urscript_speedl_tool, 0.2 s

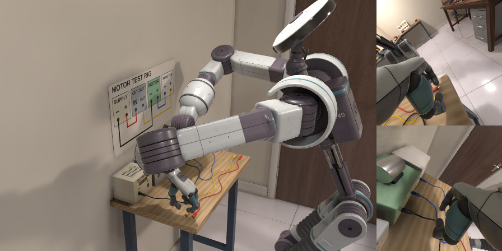R 27 852 1573, 0 100 0, 60 0 80, 12, tips 24 36 133, 26 81 135, 8 54 93. L -19 891 1217, 0 100 0, -89 0 45, 12, tips 24 -35 133, 26 -81 135, 9 -54 93. Base. Camera 931, 0 40 92, 100 0 0

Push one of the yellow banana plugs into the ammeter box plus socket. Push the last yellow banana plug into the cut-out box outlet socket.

speedl(in_tool([-0.039, 0.117, -0.001, 0.00, 0.00, 0.49]), a=5) # right
rq_move(230) # right
set_thumb([0.000, 0.000, 0.000]) # right
set_index([0.000, 0.000, 0.000]) # right
set_middle([0.000, 0.000, 0.000]) # right
speedl(in_tool([-0.073, -0.002, 0.001, -0.01, 0.02, -0.16]), a=5) # left
rq_move(230) # left
set_thumb([0.000, 0.000, 0.000]) # left
set_index([0.000, 0.000, 0.000]) # left
set_middle([0.000, 0.000, 0.000]) # left
set_base([0.000, 0.000, 0.00])
